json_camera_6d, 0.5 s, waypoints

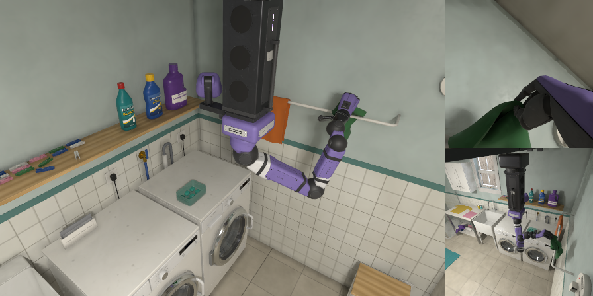R 613 -233 1323, 54 -18 82, 19 -93 -33, 0, tips 16 49 117, 22 66 123, 2 56 126, -13 51 120, -28 53 107. Base. Camera 2027, 0 -86 -51
{"arm": {"position": [0.613, -0.233, 1.323], "rotation": [-0.822, -0.330, 0.464, 0.186, -0.926, -0.328], "gripper": 0.000, "thumb": [0.016, 0.049, 0.117], "index": [0.022, 0.066, 0.123], "middle": [0.002, 0.056, 0.126], "ring": [-0.013, 0.051, 0.120], "little": [-0.028, 0.053, 0.107]}, "base": [0.000, 0.000, 0.000]}

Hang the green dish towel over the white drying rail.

{"arm": {"position": [0.584, -0.139, 1.329], "rotation": [-0.806, -0.421, 0.416, 0.237, -0.874, -0.424], "gripper": 0.000, "thumb": [0.021, 0.078, 0.097], "index": [0.020, 0.043, 0.115], "middle": [0.006, 0.034, 0.114], "ring": [-0.013, 0.050, 0.120], "little": [-0.028, 0.053, 0.107]}, "base": [0.000, 0.000, 0.000]}
